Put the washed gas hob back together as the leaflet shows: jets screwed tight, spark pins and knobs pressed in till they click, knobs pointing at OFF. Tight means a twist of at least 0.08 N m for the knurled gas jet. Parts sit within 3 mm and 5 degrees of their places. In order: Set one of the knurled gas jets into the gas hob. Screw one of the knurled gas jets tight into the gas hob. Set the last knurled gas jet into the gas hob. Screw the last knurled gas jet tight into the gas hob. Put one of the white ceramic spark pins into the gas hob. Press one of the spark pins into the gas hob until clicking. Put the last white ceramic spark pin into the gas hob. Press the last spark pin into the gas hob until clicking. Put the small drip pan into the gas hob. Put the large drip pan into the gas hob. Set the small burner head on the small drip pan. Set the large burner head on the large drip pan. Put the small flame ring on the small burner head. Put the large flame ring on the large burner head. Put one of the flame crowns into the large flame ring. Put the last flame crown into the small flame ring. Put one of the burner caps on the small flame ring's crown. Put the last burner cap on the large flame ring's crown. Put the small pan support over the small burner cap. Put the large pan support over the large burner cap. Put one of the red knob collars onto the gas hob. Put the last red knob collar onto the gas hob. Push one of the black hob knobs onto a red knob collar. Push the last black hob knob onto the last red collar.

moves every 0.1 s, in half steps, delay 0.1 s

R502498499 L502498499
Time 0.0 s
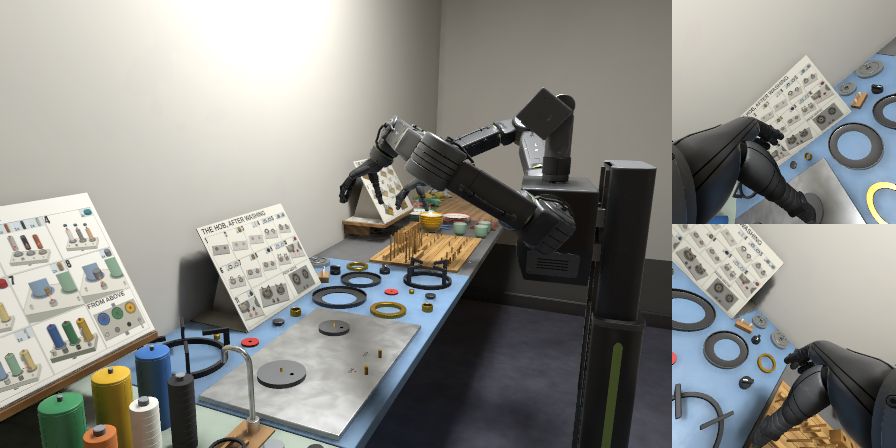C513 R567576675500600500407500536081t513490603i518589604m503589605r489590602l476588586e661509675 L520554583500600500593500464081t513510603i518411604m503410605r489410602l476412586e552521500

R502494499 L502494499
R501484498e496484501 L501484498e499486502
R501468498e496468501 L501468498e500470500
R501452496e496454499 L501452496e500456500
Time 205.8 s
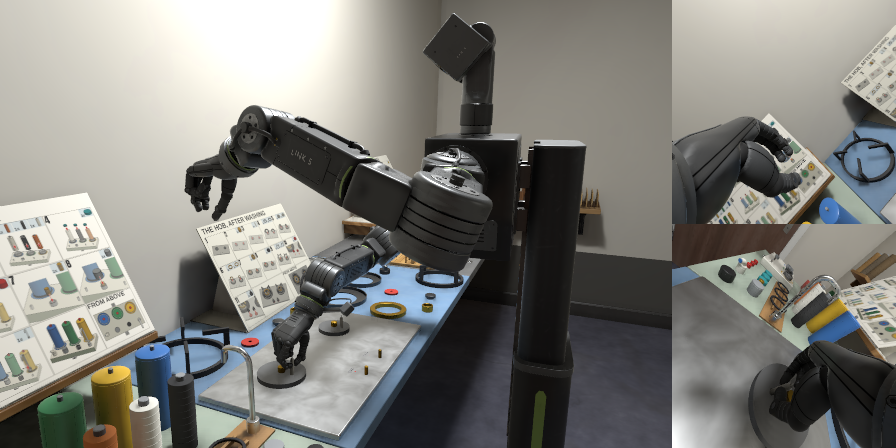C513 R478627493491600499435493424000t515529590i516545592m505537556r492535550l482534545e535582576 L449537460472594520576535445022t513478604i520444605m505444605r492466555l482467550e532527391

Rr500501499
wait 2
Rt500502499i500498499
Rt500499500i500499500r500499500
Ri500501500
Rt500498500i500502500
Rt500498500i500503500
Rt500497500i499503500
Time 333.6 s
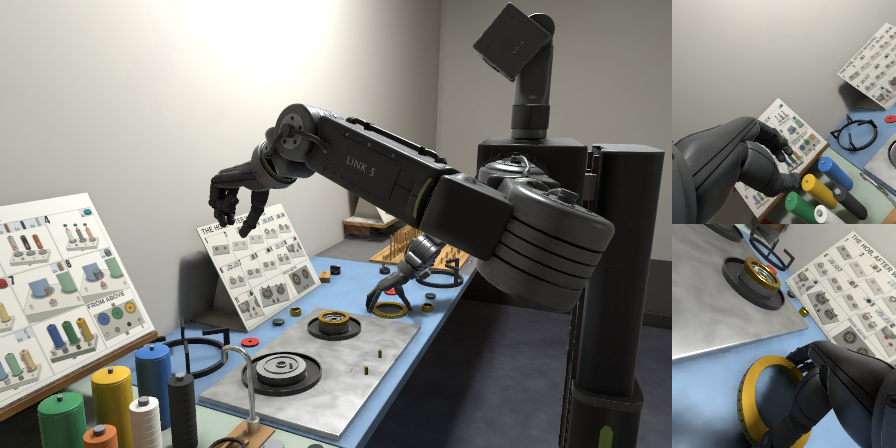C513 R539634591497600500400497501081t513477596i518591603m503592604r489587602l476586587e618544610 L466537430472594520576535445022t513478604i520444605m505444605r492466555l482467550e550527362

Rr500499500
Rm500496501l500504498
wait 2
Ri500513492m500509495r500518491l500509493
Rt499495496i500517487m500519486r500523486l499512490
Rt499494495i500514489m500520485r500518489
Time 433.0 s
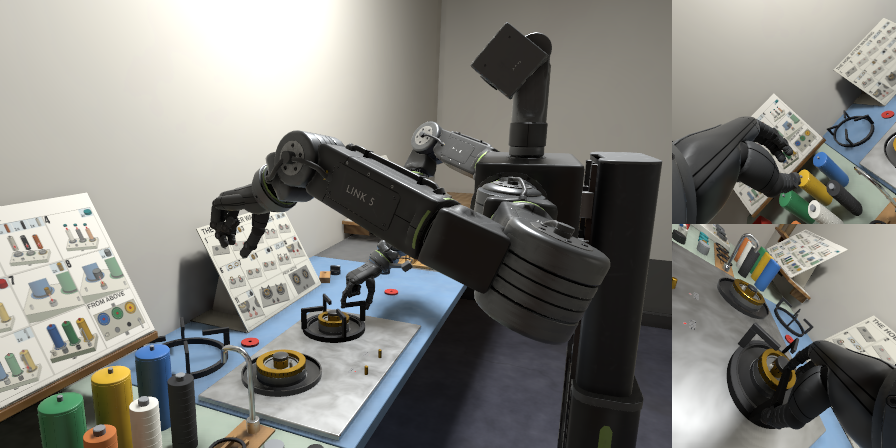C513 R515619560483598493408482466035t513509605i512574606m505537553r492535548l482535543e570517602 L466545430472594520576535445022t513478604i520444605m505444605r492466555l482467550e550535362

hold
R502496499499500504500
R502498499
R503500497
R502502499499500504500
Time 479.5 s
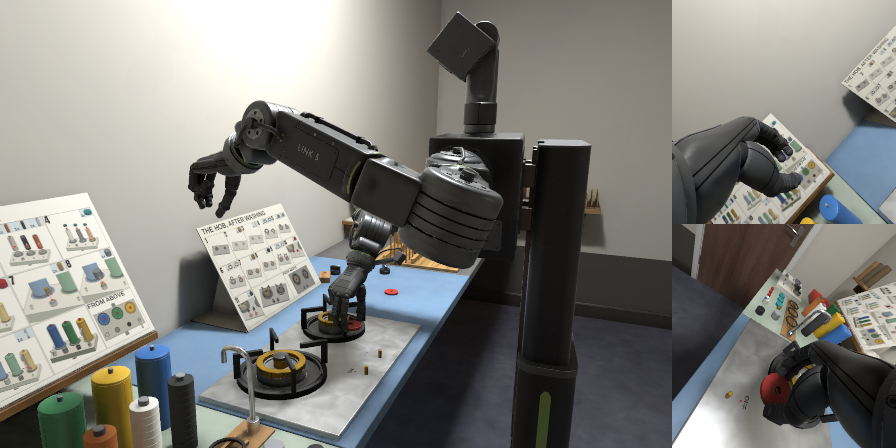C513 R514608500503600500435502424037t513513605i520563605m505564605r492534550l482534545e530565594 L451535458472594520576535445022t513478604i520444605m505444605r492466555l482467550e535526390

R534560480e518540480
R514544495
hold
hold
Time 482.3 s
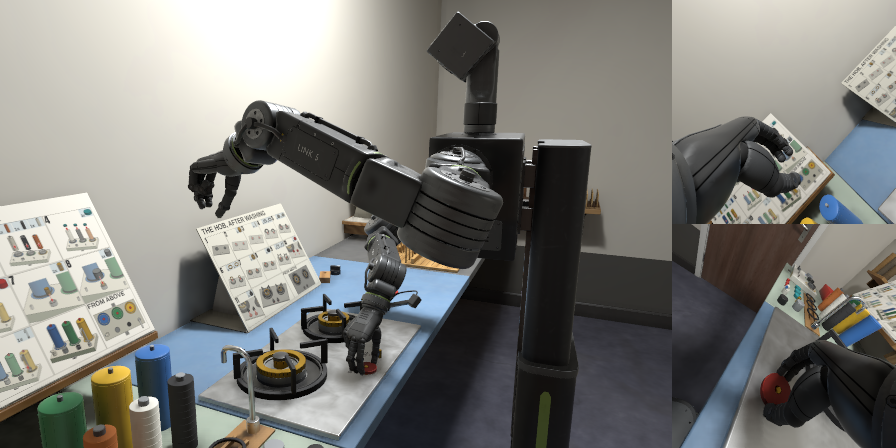C513 R518629498503600498435500424037t513513604i520563605m505564605r492535550l482534545e538576591 L451535458472594520576535445022t513478604i520444605m505444605r492466555l482467550e535526390

R502510501
R502510501
R502508501
hold
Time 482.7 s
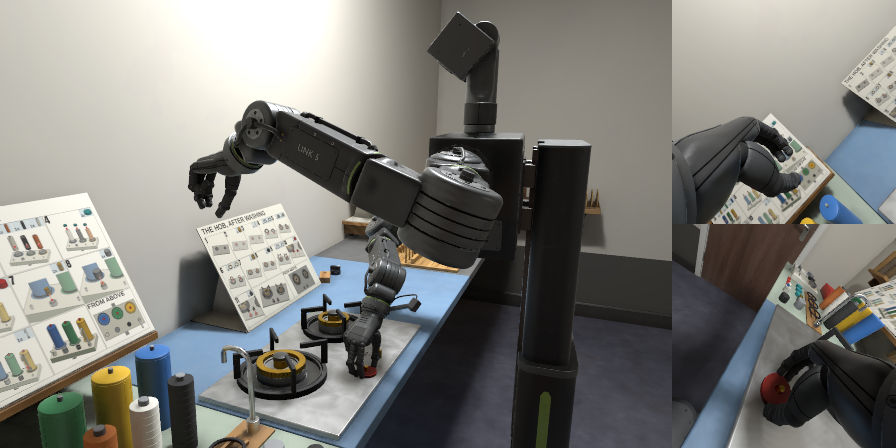C513 R518631497503600498435500424037t513513604i520563605m505564605r492535550l482534545e538577591 L451535458472594520576535445022t513478604i520444605m505444605r492466555l482467550e535526390

hold
R502498501
hold
hold
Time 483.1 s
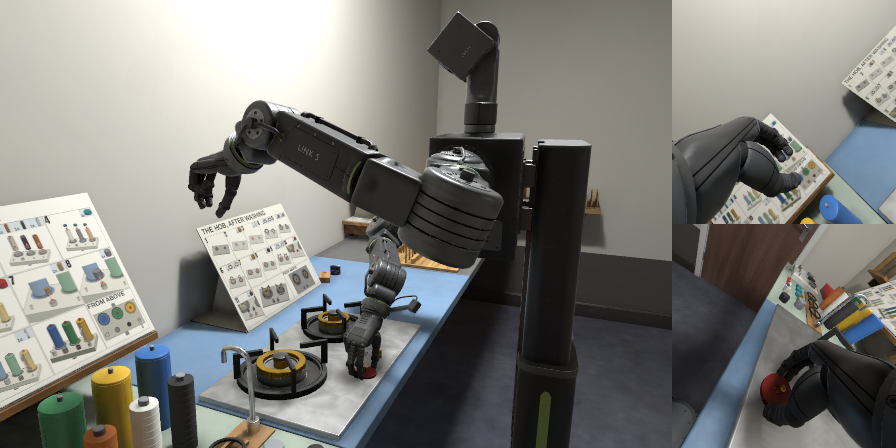C513 R518631497502600498435500424037t513513604i520562605m505564605r492535550l482534545e538577591 L451535458472594520576535445022t513478604i520444605m505444605r492466555l482467550e535526390

hold
Rt499506500
hold
R504500501
R504504501502500499500
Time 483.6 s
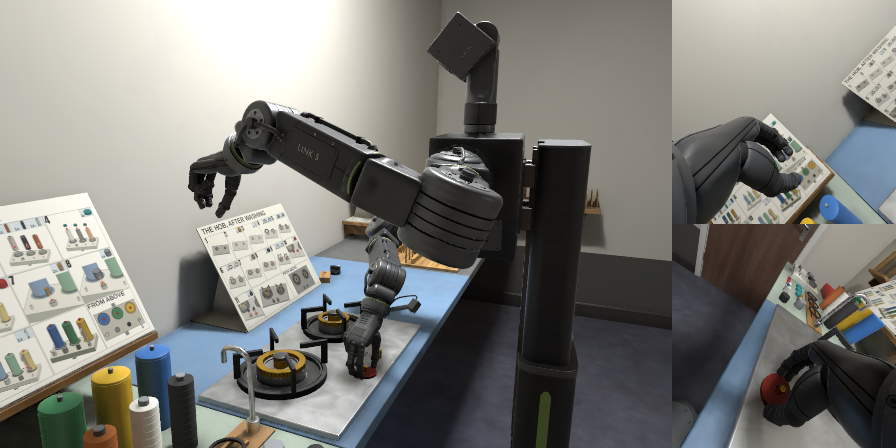C513 R518631497503600498435500424037t512513605i520562605m505564605r492535550l482534545e538577591 L451535458472594520576535445022t513478604i520444605m505444605r492466555l482467550e535526390

hold
hold
R501498502500500500500
hold
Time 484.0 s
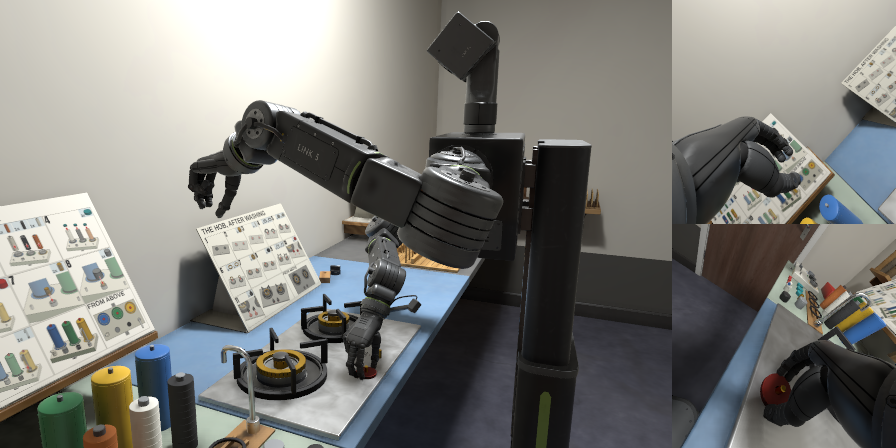C513 R518631497503600499435501424037t512513605i520562605m505564605r492535550l482534545e538577591 L451535458472594520576535445022t513478604i520444605m505444605r492466555l482467550e535526390

hold
Rt501506499i500497499
hold
R504500501
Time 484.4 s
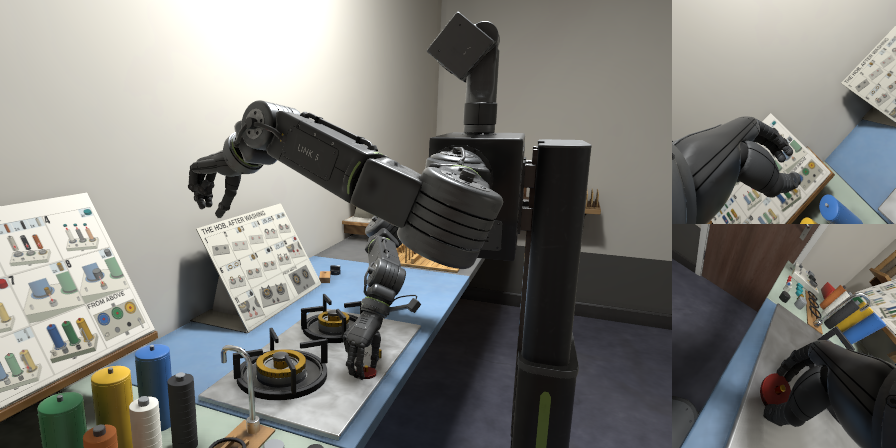C513 R518631497503600499435501424037t512513605i520562605m505564605r492535550l482534545e538577591 L451535458472594520576535445022t513478604i520444605m505444605r492466555l482467550e535526390

Rt501503500i500499500m500499500
Rt499500500i500500501m500499500
Rt500499500i500501500m500501500
Rt500498500i500502500m500502500
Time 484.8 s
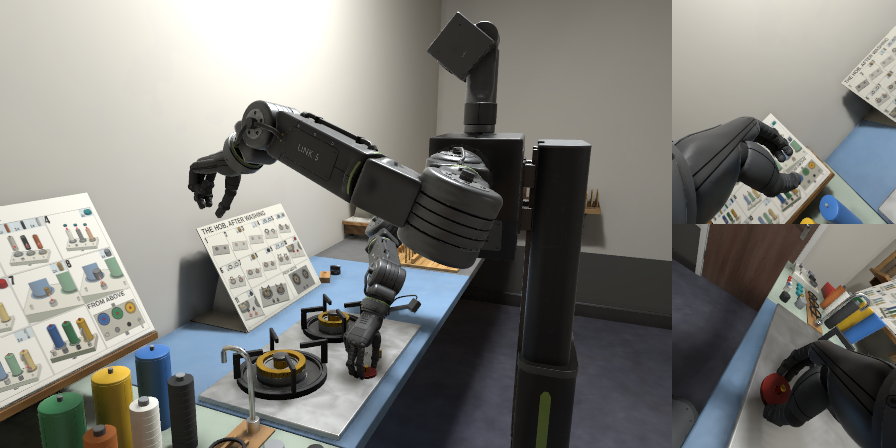C513 R518631497503600499435501424039t512512605i520563606m505564605r492535550l482534545e538577591 L451535458472594520576535445022t513478604i520444605m505444605r492466555l482467550e535526390

Rt500498500i500503500m500503500
Rt500497500i500503500m500504500
Rt500496500i500506500m500507500r500500502l500500501
Rt500498500m500507500r500498503l501499502
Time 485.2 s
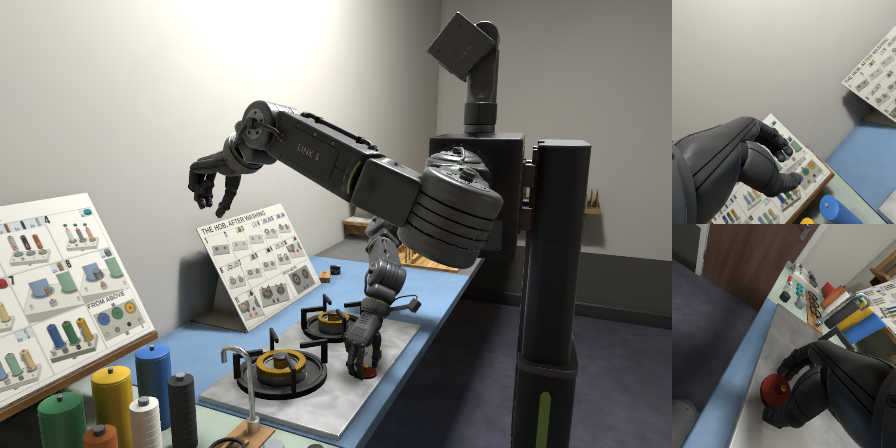C513 R518631497503600499435501424044t512510605i520566605m505567605r492535550l482534545e538577591 L451535458472594520576535445022t513478604i520444605m505444605r492466555l482467550e535526390

Rm500506500l500499503
Rm500504500r500499503
R502484501l500499502
R502460501l500500501
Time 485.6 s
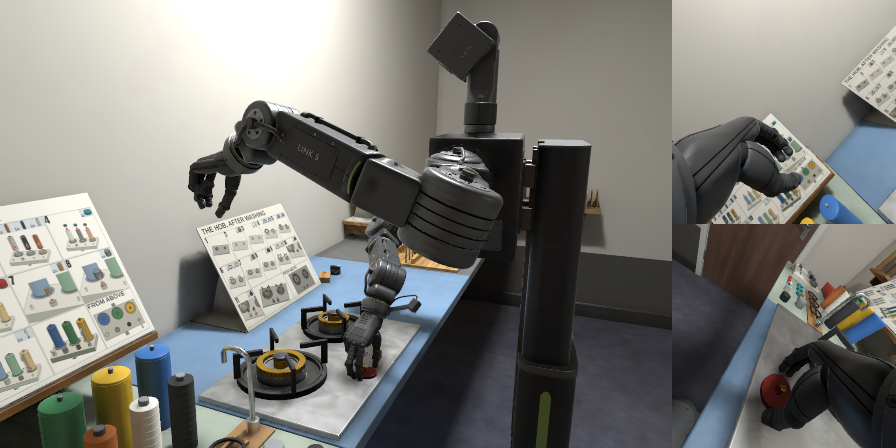C513 R518631497503600499435501424051t512508605i520570605m505573605r492533553l482533548e538577591 L451535458472594520576535445022t513478604i520444605m505444605r492466555l482467550e535526390

R500428506m500498500r500500501l501500501
R500400516r500500501
R494392538t500498500i500502500m500499500e475442539
R489402565499496502500l500500501e487430565
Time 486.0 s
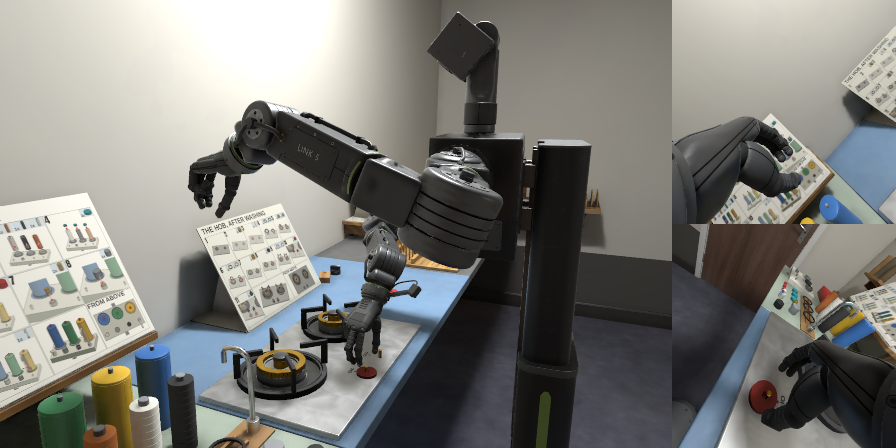C513 R518617499503600499435501424051t512508605i520571605m505572605r492533555l482533549e534570594 L451535458472594520576535445022t513478604i520444605m505444605r492466555l482467550e535526390

R481428592500492500500
R476452612500490500500
R473472621500490500500
R472480625500490500500
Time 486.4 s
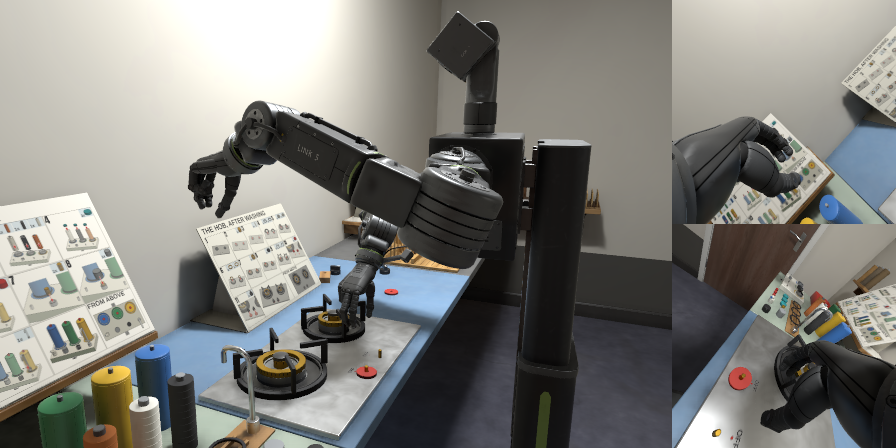C513 R515606512502600499438500422053t512506605i520572605m505572605r492533555l482533550e536561607 L451535458472594520576535445022t513478604i520444605m505444605r492466555l482467550e535526390

R474486626500490500500
R476486626502492501500
R482488628502492501500
R490490630502492501500e582436566
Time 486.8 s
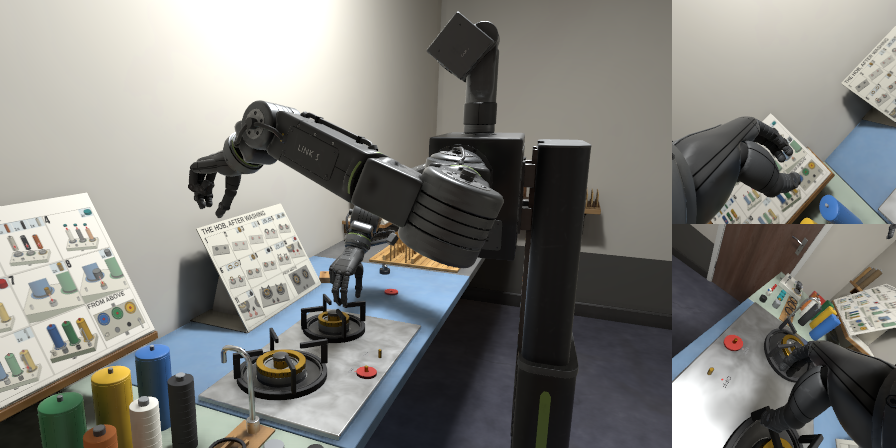C513 R509603537502600499443500418053t512506605i520572605m505572605r492533555l482533550e552546627 L451535458472594520576535445022t513478604i520444605m505444605r492466555l482467550e535526390

R500492629500490500500e586440557
R509496629500490500500
R519498627500490500500
R528502626500492500500
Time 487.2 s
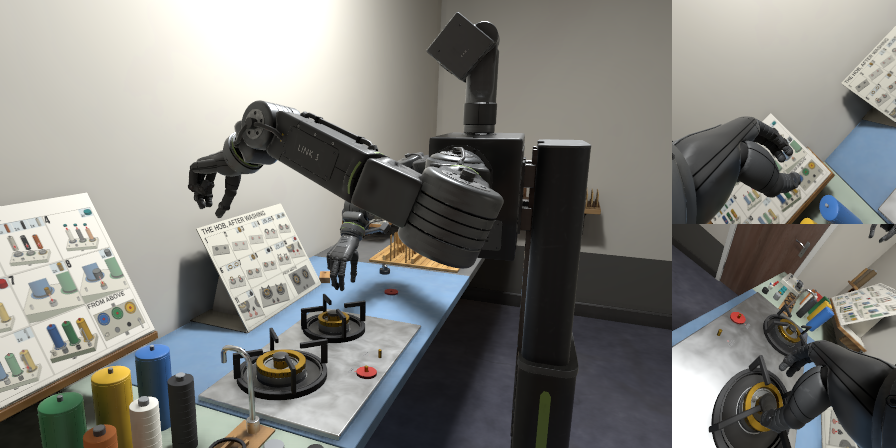C513 R509601560501600499448500414053t512506605i520572605m505572605r492533555l482533550e568537637 L451535458472594520576535445022t513478604i520444605m505444605r492466555l482467550e535526390

R539504624502492501500
R546506622502490501500
R555508618502490501500
R560510616500490500500
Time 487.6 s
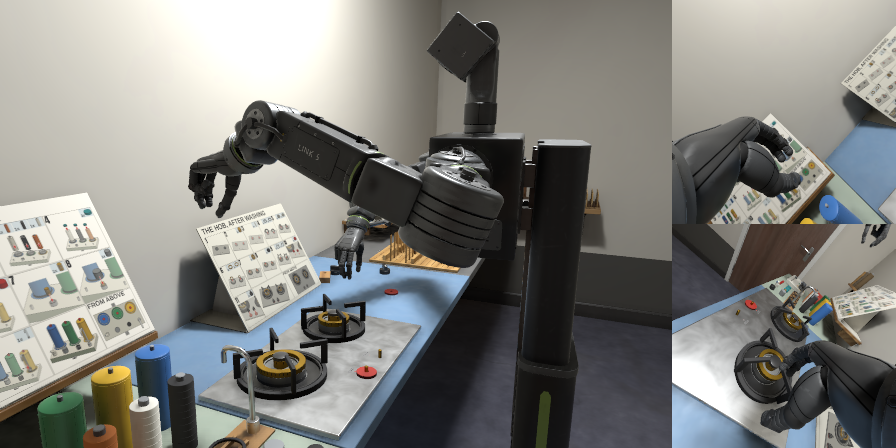C513 R514602580500600499452499412053t512506605i520572605m505572605r492533555l482533550e583535640 L451535458472594520576535445022t513478604i520444605m505444605r492466555l482467550e535526390

R567512611501492498500
R570514610501492498500
R573514607502490499500
R575514607502490499500
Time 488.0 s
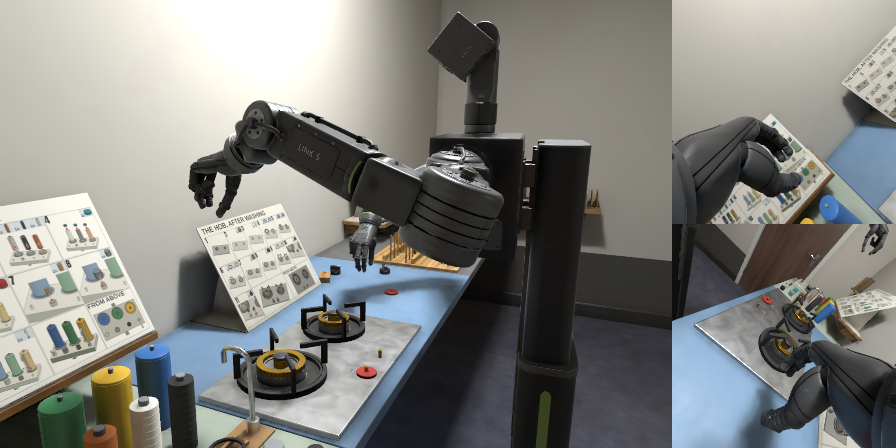C513 R525603600499600499457499410053t512506605i520572605m505572605r492533555l482533550e600533640 L451535458472594520576535445022t513478604i520444605m505444605r492466555l482467550e535526390

R575516607502490499500
R573522605501490498500
R567540597501490498500
R557566582
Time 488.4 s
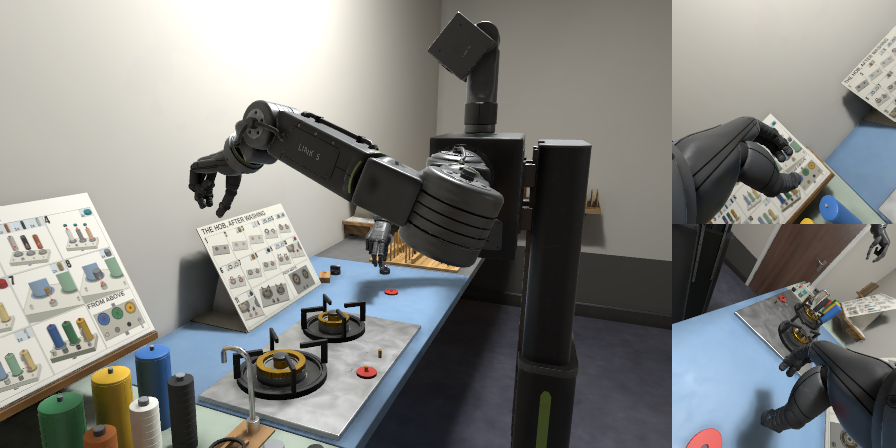C513 R538606619499600499462499408053t512506605i520572605m505572605r492533555l482533550e610530638 L451535458472594520576535445022t513478604i520444605m505444605r492466555l482467550e535526390

R543582557
R525582530
R512562509
R504534501
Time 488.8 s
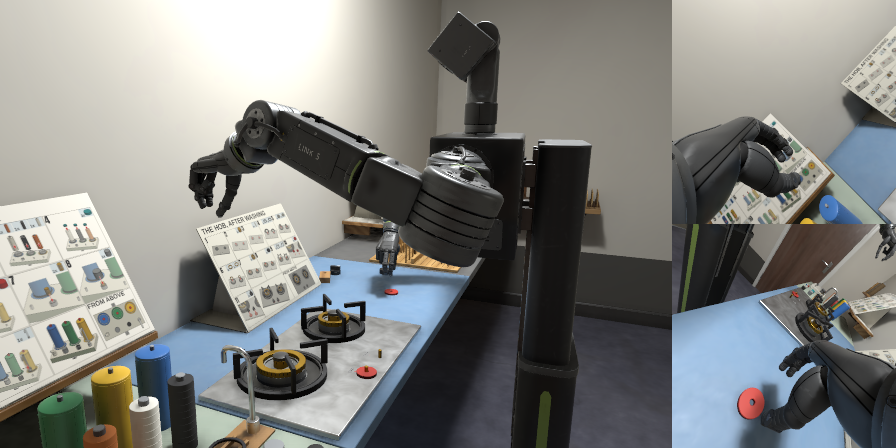C513 R546620631499600499464499407053t512506605i520572605m505572605r492533555l482533550e608533638 L451535459472594520576535445022t513478604i520444605m505444605r492466555l482467550e535526390

R502512499
hold
hold
hold
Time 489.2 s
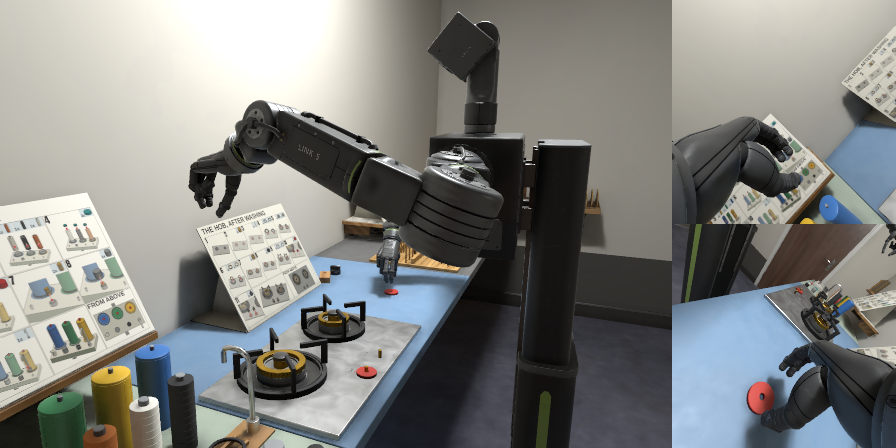C513 R546623631500600499465499407053t512506605i520572605m505572605r492533555l482533550e607534638 L451535458472594520576535445022t513478604i520444605m505444605r492466555l482467550e535526390

hold
hold
R501498498
hold
hold
R501500498
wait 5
R502518499
